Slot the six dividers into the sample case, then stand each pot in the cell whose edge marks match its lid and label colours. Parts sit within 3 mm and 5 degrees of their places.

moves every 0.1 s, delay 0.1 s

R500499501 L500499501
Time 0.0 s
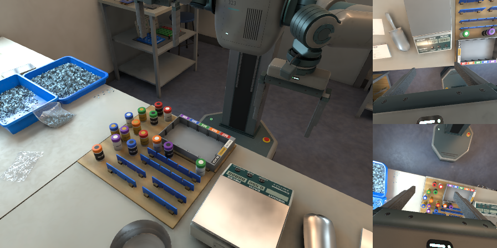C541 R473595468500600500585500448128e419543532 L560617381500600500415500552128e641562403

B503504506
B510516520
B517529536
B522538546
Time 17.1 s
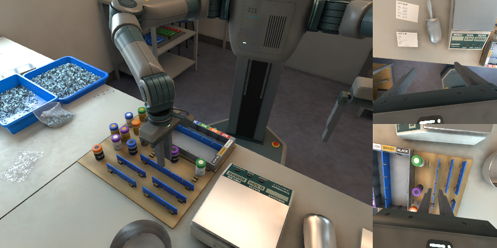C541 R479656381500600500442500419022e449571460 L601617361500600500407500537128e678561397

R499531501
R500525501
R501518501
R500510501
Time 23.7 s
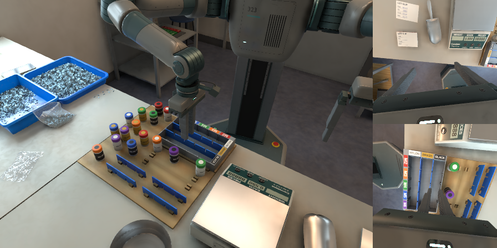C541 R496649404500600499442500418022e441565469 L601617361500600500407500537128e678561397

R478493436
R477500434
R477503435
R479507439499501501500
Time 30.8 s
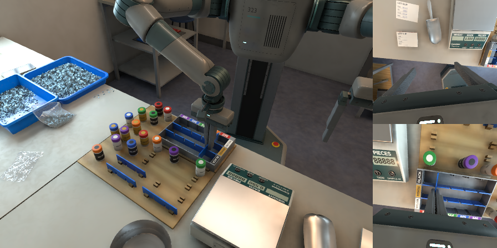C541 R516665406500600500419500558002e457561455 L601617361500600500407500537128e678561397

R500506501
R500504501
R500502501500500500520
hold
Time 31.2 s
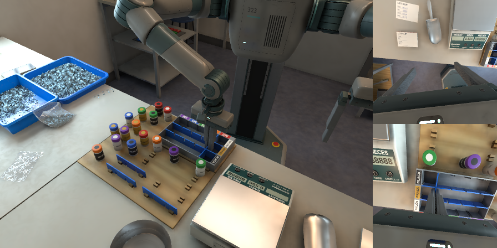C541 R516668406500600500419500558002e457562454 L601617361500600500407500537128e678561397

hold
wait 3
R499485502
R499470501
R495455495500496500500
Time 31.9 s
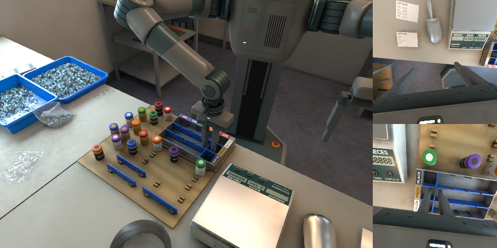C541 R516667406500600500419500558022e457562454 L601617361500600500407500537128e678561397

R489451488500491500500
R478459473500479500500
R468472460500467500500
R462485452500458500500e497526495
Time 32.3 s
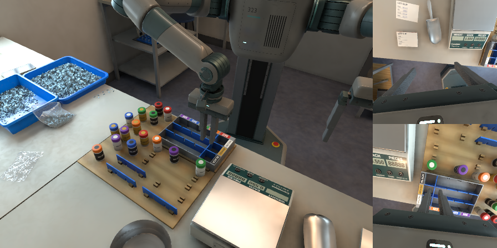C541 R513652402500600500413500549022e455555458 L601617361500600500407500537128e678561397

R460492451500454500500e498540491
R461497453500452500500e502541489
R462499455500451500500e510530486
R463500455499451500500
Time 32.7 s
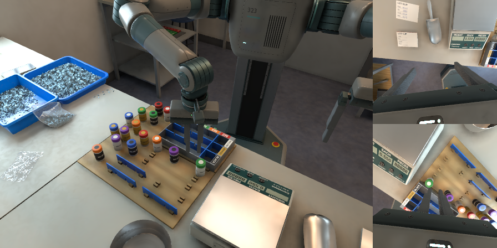C541 R500648385500600500400500499022e455565456 L601617361500600500407500537128e678562397

R464500455499453501500
R464501455499455501500
R466502457499460501500
R468504461499467501500
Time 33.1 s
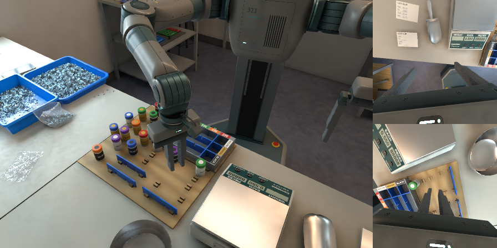C541 R487648369501600501416501446022e461571450 L601617361500600500407500537128e678561397

R472506465498474501500
R479510475498483501500
R487513486499490501500
R494513494
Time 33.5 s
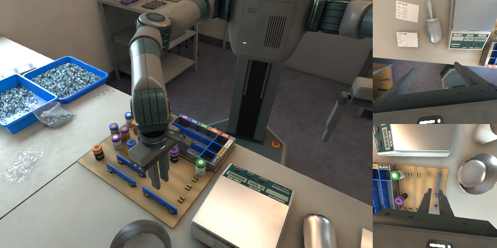C541 R477650356501600500439501421022e473577442 L601617361500600500407500537128e678561397

R498509499
R499505501
hold
hold
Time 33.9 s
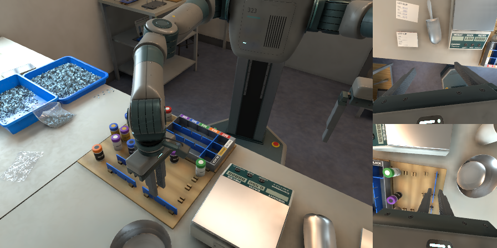C541 R476654354500600500442501419022e477580440 L601617361500600500407500537128e678561397

hold
R500499502
hold
hold
R500498503
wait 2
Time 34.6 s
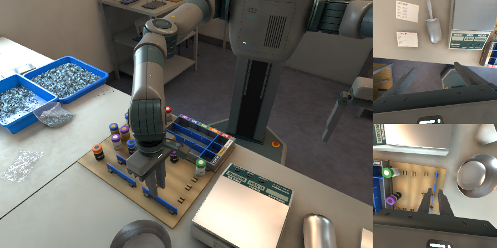C541 R476654354500600500442500419022e476580440 L601617361500600500407500537128e678561397

hold
hold
R501511502
R501523502
R501532503
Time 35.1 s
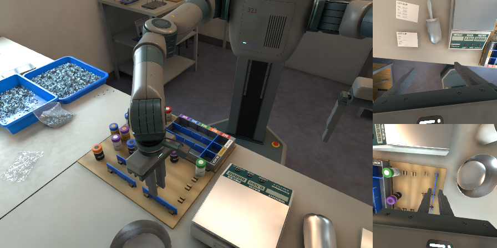C541 R476654354500600500442500419022e476580440 L601617361500600500407500537128e678561397

R500531503
R500525502
R500517502
R500510502
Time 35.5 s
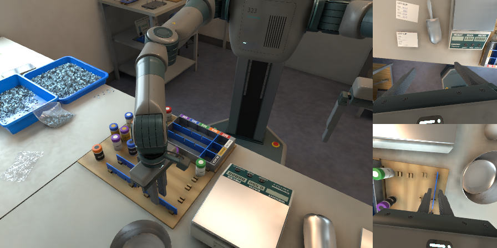C541 R476665355500600500442500419022e477587440 L601617361500600500407500537128e678561397

R500506502
hold
hold
hold
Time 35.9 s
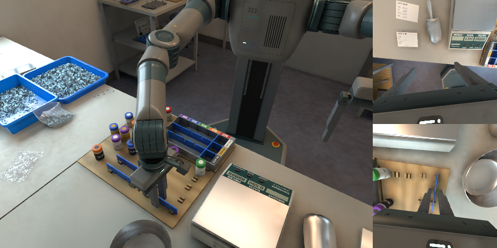C541 R476668354500600500442500419022e478589439 L601617361500600500407500537128e678561397

R501499503499499500478
hold
hold
hold
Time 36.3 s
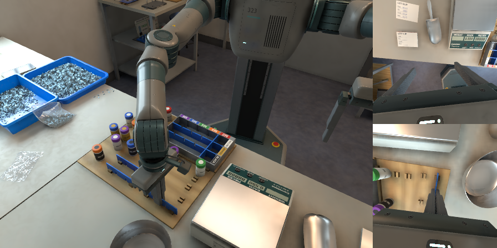C541 R476668355500600500442500418002e477588440 L601617361500600500407500537128e678561397

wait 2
R499485502
R500471504500502500500
R505460513500507500500
R511459524500513500500
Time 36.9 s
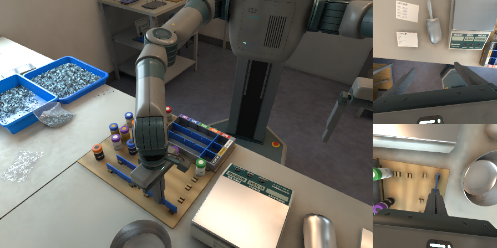C541 R476665354500600499442499419002e476586440 L601617361500600500407500537128e678561397

R518465536500522499500
R522474546501531499500
R526483551501538498500e464478526
R527489553501543499500
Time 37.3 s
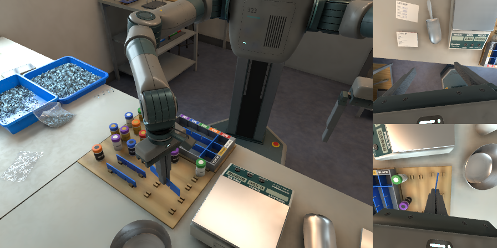C541 R481653364499600499425498434002e462576448 L601617361500600500407500537128e678561397

R527493553501546499500
R527497554501548499500
R528499554501549498500
R529501556501549498500
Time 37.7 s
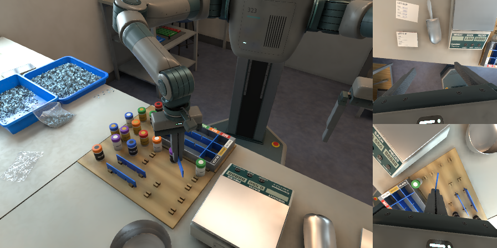C541 R490650382499600499402499481002e452569457 L601617361500600500407500537128e678561397

R530502559501549499500
R530503559501545499500e489488514
R529506557501538499500e492490511
R523511544501526499500e495498506
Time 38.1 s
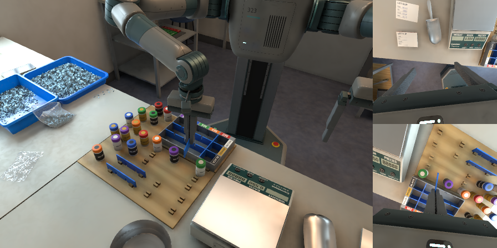C541 R500650401500600499407500537002e446565464 L601617361500600500407500537128e678562397

R514515528501515499500
R507516513
R502513505
R501508503
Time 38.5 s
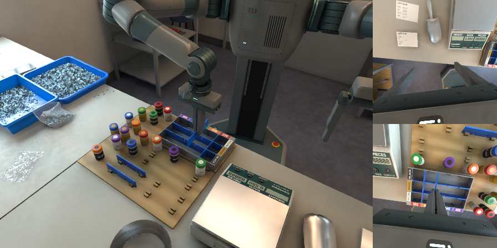C541 R507655412500600500418500558002e444565466 L601617361500600500407500537128e677562397

R500504502
R500502501
hold
hold
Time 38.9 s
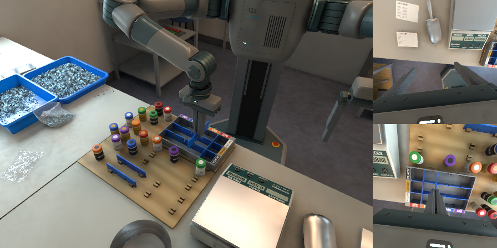C541 R507657412500600500418500558002e444566466 L601617361500600500407500537128e677562397

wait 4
R500499500
hold
hold
hold
R500500501
R500503502502500499500
R500505502503500498500
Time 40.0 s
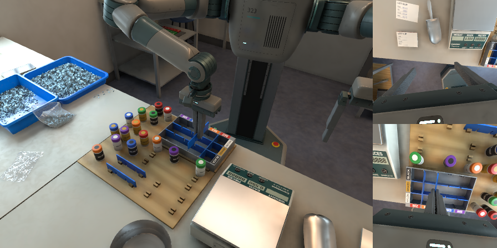C541 R507657412500600500418500558002e444566465 L601617361500600500407500537128e677562397

R500505501
R500504501
R499502500
R499501500
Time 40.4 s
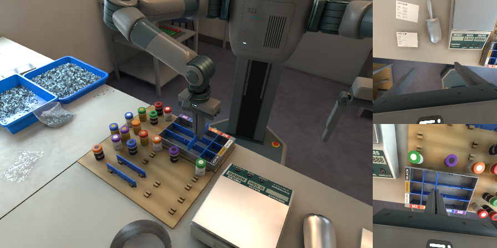C541 R507659412502600503418500558002e444568465 L601617361500600500407500537128e677562397

R499502500499500501500
R500503501498500502500
R500505501498500502500
R500506501498500501500
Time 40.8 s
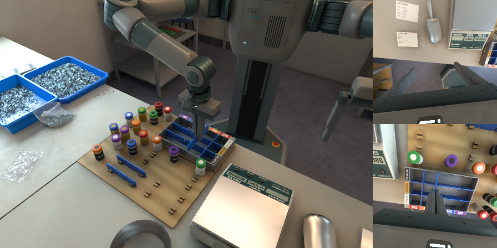C541 R507660412501600502418500558002e445568465 L601617361500600500407500537128e677562397

R500506501
R500506501
R500507501
R500507501
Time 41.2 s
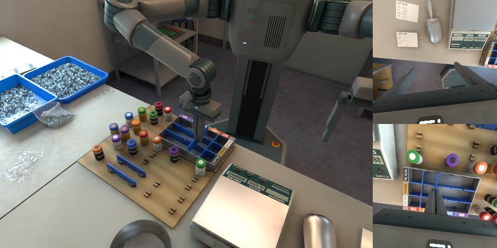C541 R507662412500600500418500558002e445569464 L601617361500600500407500537128e677562397

R500507501
R500506501
R500506501
R500506501
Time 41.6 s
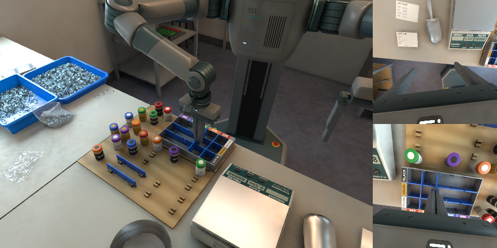C541 R507665412500600500418500558002e445571464 L601617361500600500407500537128e677562397

R500506501
R500504501
R500502501500500500520
hold
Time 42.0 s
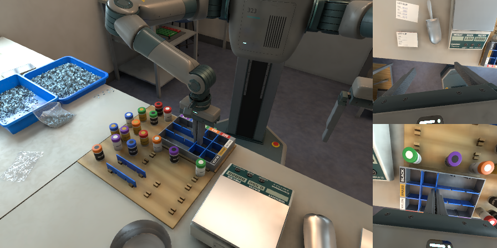C541 R507667412500600500418500558002e445572464 L601617361500600500407500537128e677562397

hold
hold
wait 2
R500485501
R499470501
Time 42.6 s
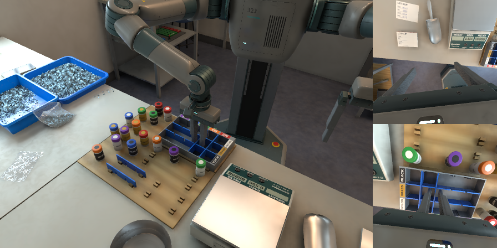C541 R507668412500600500419500558022e445573464 L601617361500600500407500537128e677562397

R493456498500496500500e497473508
R485452495500491500500e495473511
R468460487500479500500
R453471480500467500500
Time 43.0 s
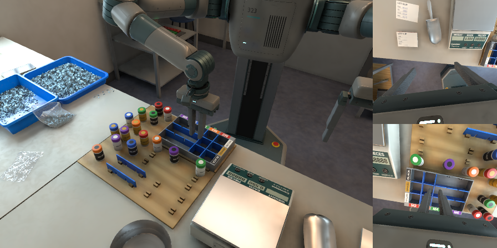C541 R504654411500600500415500552022e444565466 L601617361500600500407500537128e678562397

R444484476500457500500
R443492476500452500500
R445497477500450500500
R447498478499449501500
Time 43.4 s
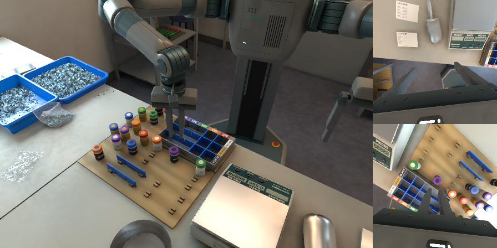C541 R485648402501600500400501505022e439565472 L601617361500600500407500537128e678562397

R447499478499450501500e497508502
R446500477499450501500
R445501477500452501500
R444504476500457500500
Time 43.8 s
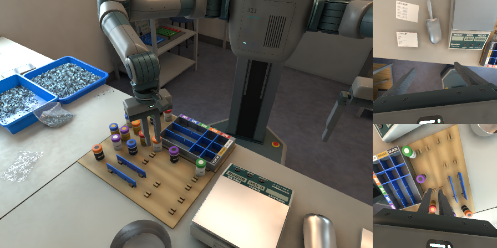C541 R467648394500600500414500448022e437568474 L601617361500600500407500537128e678562397

R449507478499465500500
R464512485499477501500
R480513492499488501500
R493511498
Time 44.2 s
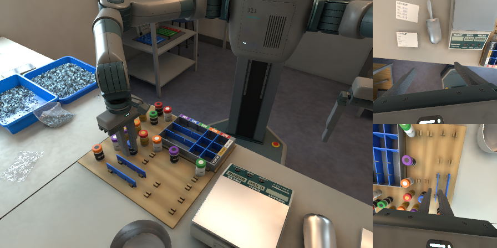C541 R451651387501600500440501420022e438573472 L601617361500600500407500537128e678562397

R498507500
hold
hold
hold
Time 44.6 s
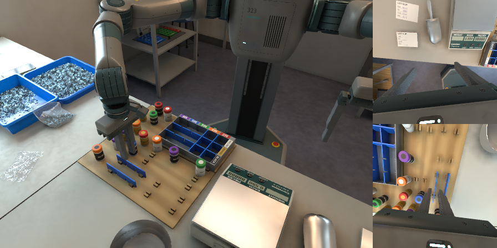C541 R450654387500600500442500419022e438575471 L601617361500600500407500537128e678562397

R500512501
R499523500
R499531501
R499531501
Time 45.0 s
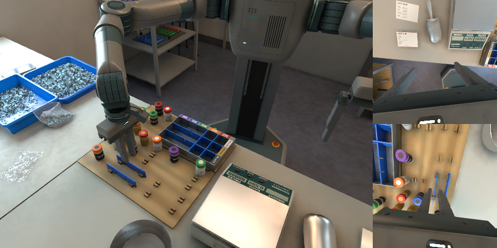C541 R450659387500600500442500419022e438576471 L601617361500600500407500537128e678562397

R501525501
R501518501
R501511501
R500506501
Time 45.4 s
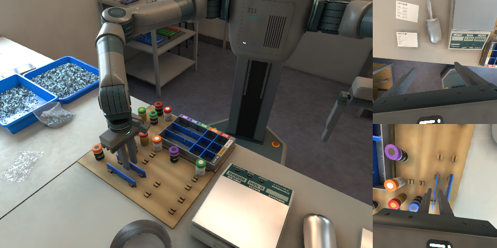C541 R450667387500600500442500419022e439581470 L601617361500600500407500537128e678562397

hold
R500500501
R500499501500500500478
hold
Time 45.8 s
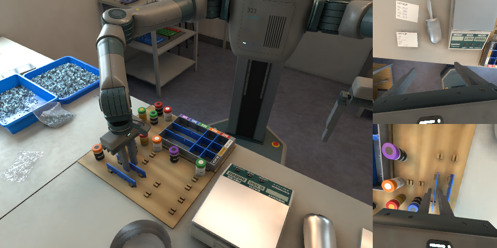C541 R450668387500600500442500419022e439582470 L601617361500600500407500537128e678562397

hold
hold
hold
hold
R500486501
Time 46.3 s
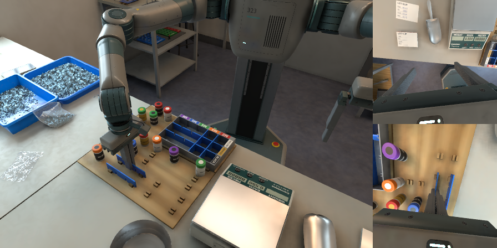C541 R450668387500600500442500419002e439583470 L601617361500600500407500537128e678562397

R501471501
R505453504499505500500e498474504
R513445509500512500500
R526450519500525500500
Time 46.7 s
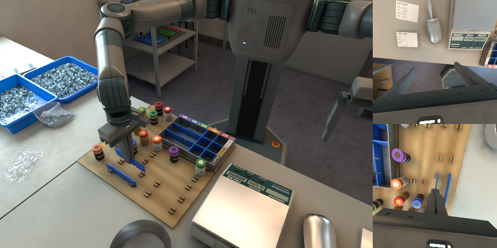C541 R450658387500600499439500421002e438578471 L601617361500600500407500537128e678562397

R539463528501536500500
R547481533501545500500
R549493534500549499500
R549502534500551499500e498491505
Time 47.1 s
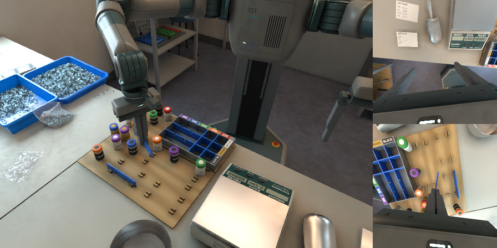C541 R463647396499600499412499453002e436568476 L601617361500600500407500537128e678562397

R548504534500551499500
R549505534501551499500
R550505535500550499500
R551507535500547499500
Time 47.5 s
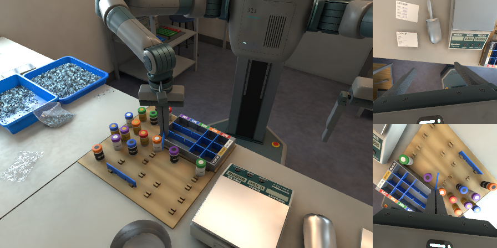C541 R480648407499600499401499512002e435565478 L601617361500600500407500537128e678562397

R550510535500542499500e508496490
R541514529501531499500
R526518519501518499500
R513518510
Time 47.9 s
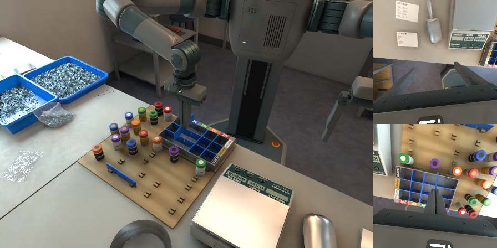C541 R496652418499600499416500554002e436563476 L601617361500600500407500537128e677561397

R505515504
R501510502
R500505501
R500502501
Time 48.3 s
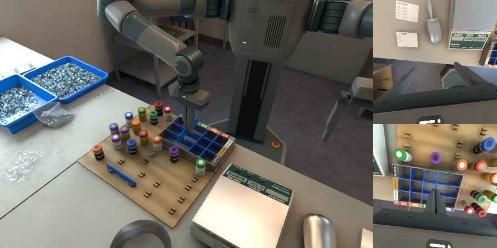C541 R498657419500600500418500558002e437566474 L601617361500600500407500537128e677562397

hold
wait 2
R500500501500501500500
R500502502501501499500
R500504502503500498500
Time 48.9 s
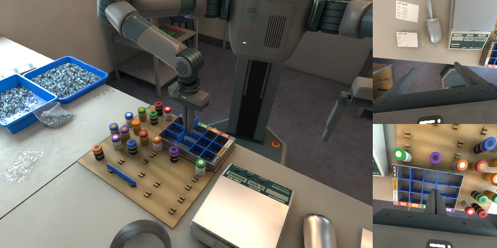C541 R498658419500600500418500558002e437567474 L601617361500600500407500537128e678561397

R500504502
R500504501
R500503500
R499502499
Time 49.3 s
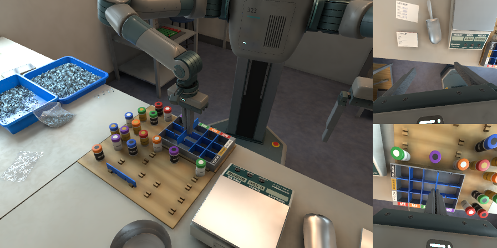C541 R498659419502600503418500558002e437568474 L601617361500600500407500537128e678561397

R499502500499500501500
R500503501498500501500
R500504501497500501500
R500505502498500501500
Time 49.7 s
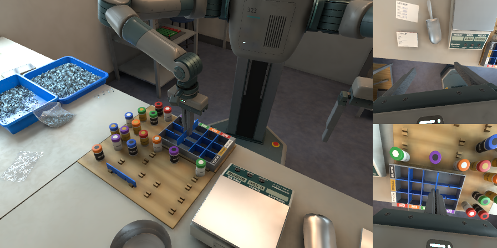C541 R498660419501600502418500558002e437569473 L601617361500600500407500537128e678561397

R500506501
R501506501
R501506501
R500506501
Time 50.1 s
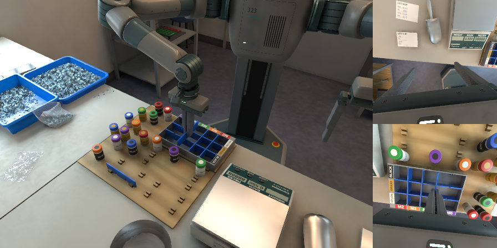C541 R498663419500600500418500558002e437570473 L601617361500600500407500537128e678561397

R500506501
R500507501
R500507501
R500506501
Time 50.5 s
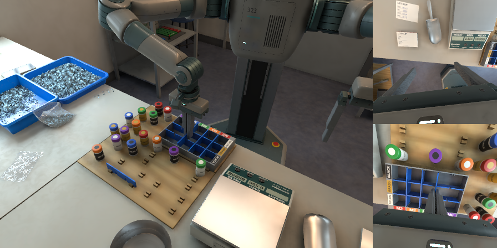C541 R498665419500600500418500558002e437571473 L601617361500600500407500537128e678561397

R500506501
R500504501
R500503501499500500520
hold
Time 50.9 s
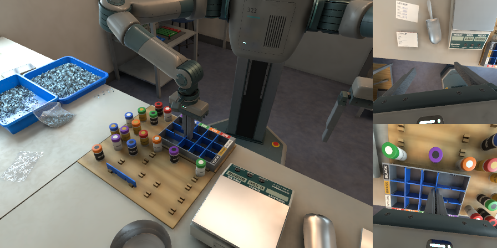C541 R498667419500600500418500558002e437573472 L601617361500600500407500537128e677561397

hold
hold
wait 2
R500484501
R499469500e501479503
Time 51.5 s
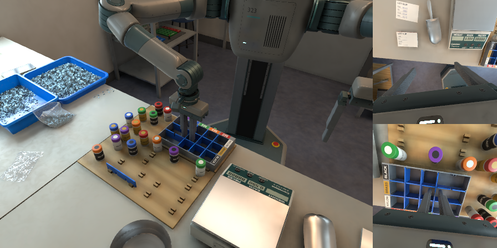C541 R498668419500600499418500558022e437573473 L601617361500600500407500537128e678561397

R493454496500496500500e500473506
R485451490500491500500
R470460478500479500500
R456472468501468500500
